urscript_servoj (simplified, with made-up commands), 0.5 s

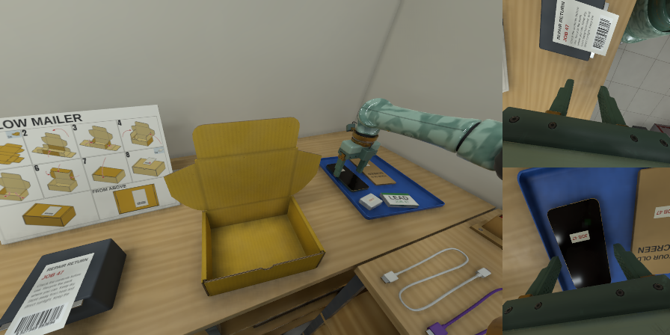R joints 116 69 -107 75 128 -103 44, 532 -527 31, 0 0 -100, -11 -99 0, 85. L joints 118 75 -76 127 164 -140 20, 385 329 170, 0 -1 -100, -100 0 0, 40. Torso joints 214. Base. Head -20 37. Camera 204 -30 411, 75 -27 -60, -34 -94 0
right: servoj([2.0193, 1.2030, -1.8699, 1.3041, 2.2330, -1.7957, 0.7599])
right: rq_move(59)
left: servoj([2.0533, 1.3109, -1.3250, 2.2081, 2.8705, -2.4488, 0.3406])
left: rq_move(162)
set_torso([0.214])
set_base([0.000, 0.000, 0.0000])
set_head([-0.3491, 0.6486])

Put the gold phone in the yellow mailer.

right: servoj([1.9812, 1.2015, -1.8679, 1.3019, 2.2067, -1.7445, 0.7362])
set_head([-0.3463, 0.6486])
